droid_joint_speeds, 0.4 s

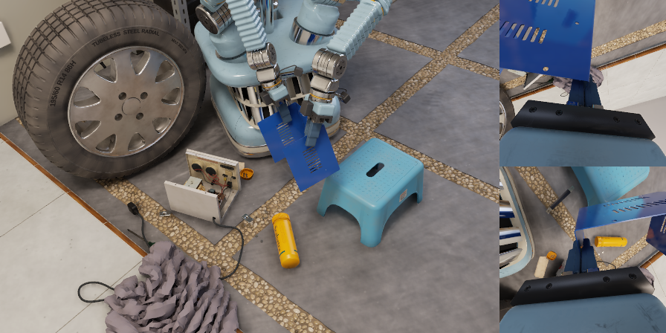R joints -21 31 -16 137 39 0 53, 425 -105 340, 25 24 -94, 96 4 26, 6. L joints -2 62 40 80 -61 45 -29, 617 -108 402, 26 -34 -90, 96 4 26, 6. Torso joints 116. Camera 1573 -551 1356, -68 19 -71, 32 95 -6

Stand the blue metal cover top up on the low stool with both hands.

[0.50, 0.43, 1.10, -0.14, 0.05, -0.76, 0.68, 1.00, 0.11, -0.03, 0.06, -0.06, -0.08, 0.35, -0.71, 1.00, 0.000]
